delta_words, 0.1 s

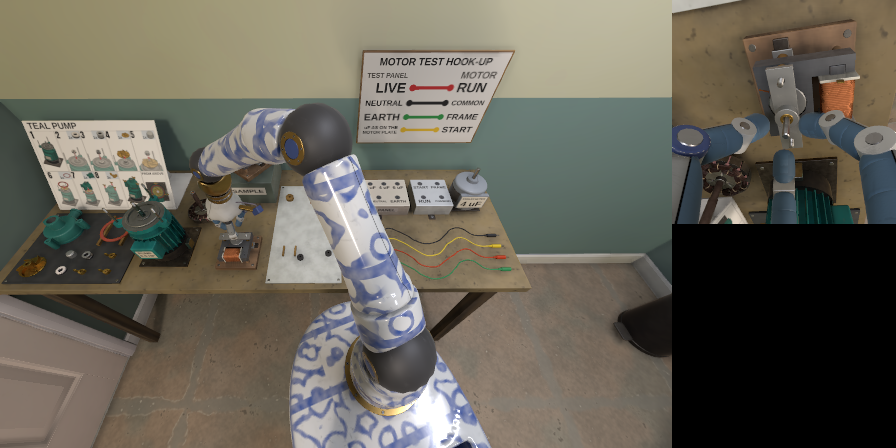R -302 630 458, -12 99 6, -62 -3 -79, 26, tips 0 -21 146, 19 11 147, -18 10 147. Camera 1549, 0 80 60, 100 0 0

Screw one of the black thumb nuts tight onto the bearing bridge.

R right 31 up 18 near 3 tipnear 1 cw 6 tipright 1 open 4t500498500i501501500m498501500
